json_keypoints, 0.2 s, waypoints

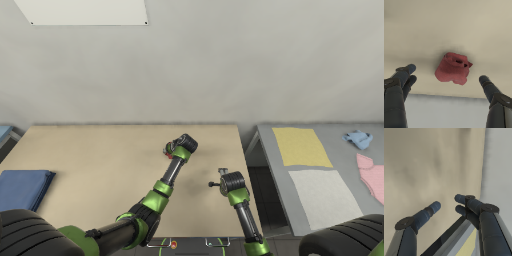R 436 -161 869, 71 0 -71, 71 0 71, 26, tips 0 -22 146, 12 21 147, -12 21 147. L 573 94 882, 34 0 -94, 0 100 0, 121, tips 0 69 146, 12 -68 147, -12 -68 147. Base. Head 0 52. Camera 112 2 1697, 62 0 -79, 0 -100 0
{"right": {"points": [351.3, -160.9, 953.3, 419.8, -161.4, 852.2, 452.5, -161.2, 884.9], "thumb": [0.0, -22.4, 145.8], "index": [11.5, 20.9, 146.9], "middle": [-11.5, 21.0, 146.8]}, "left": {"points": [531.6, 93.9, 994.3, 572.8, 164.3, 881.6, 572.7, 23.7, 881.5], "thumb": [0.0, 69.5, 145.5], "index": [11.5, -68.2, 146.9], "middle": [-11.5, -68.4, 146.5]}, "base": [0.0, 0.0, 0.000], "head": [0.001, 0.900]}

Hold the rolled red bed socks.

{"right": {"points": [350.7, -161.6, 953.4, 419.3, -161.9, 852.3, 452.0, -161.9, 885.1], "thumb": [0.0, -22.5, 145.7], "index": [11.5, 21.5, 146.8], "middle": [-11.5, 20.6, 146.9]}, "left": {"points": [531.1, 93.0, 995.2, 572.2, 163.2, 882.5, 572.1, 22.9, 882.4], "thumb": [0.0, 69.6, 145.6], "index": [11.5, -68.1, 147.0], "middle": [-11.5, -68.3, 146.6]}, "base": [26.6, 10.7, 0.000], "head": [0.004, 0.901]}
